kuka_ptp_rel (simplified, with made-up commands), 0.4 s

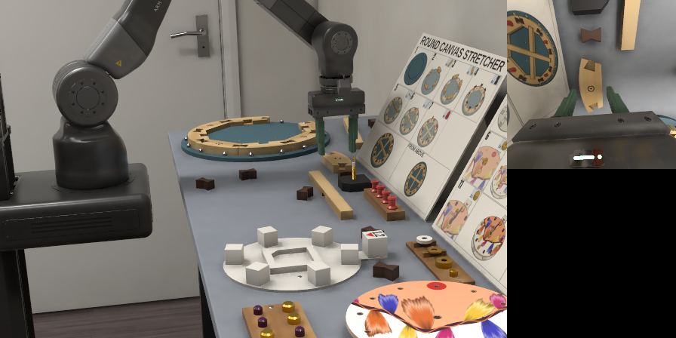R joints -9 44 87 0 49 -84, 568 12 41, 0 0 -100, -100 -4 0, 56. Torso joints 487. Base. Camera 161 -1666 488, 13 95 -27, 99 -15 -5

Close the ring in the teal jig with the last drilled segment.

PTP_REL {A1 -0.02, A2 1.73, A3 0.42, A4 0.01, A5 -2.16, A6 0.01}
